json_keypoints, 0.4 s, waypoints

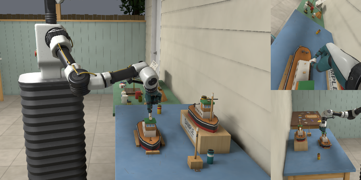R 433 -431 142, 2 2 -100, 57 82 2, 6, tips 17 32 124, 16 60 125, 7 45 62, -11 43 56, -22 42 50. Base. Camera -97 -1679 577, 33 91 -24, 94 -34 1
{"arm": {"points": [431.3, -433.0, 261.9, 426.1, -441.9, 141.6, 440.8, -420.5, 142.2], "thumb": [16.6, 31.6, 123.9], "index": [15.9, 60.2, 125.3], "middle": [6.5, 45.0, 62.4], "ring": [-10.5, 43.4, 55.5], "little": [-22.1, 41.7, 50.5]}, "base": [0.0, 0.0, 0.000]}

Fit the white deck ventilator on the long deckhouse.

{"arm": {"points": [417.5, -438.1, 263.5, 415.8, -445.7, 143.3, 422.1, -426.8, 143.7], "thumb": [17.6, 45.7, 119.5], "index": [18.1, 45.7, 120.4], "ring": [-10.3, 42.9, 55.6], "little": [-21.6, 41.6, 50.5]}}
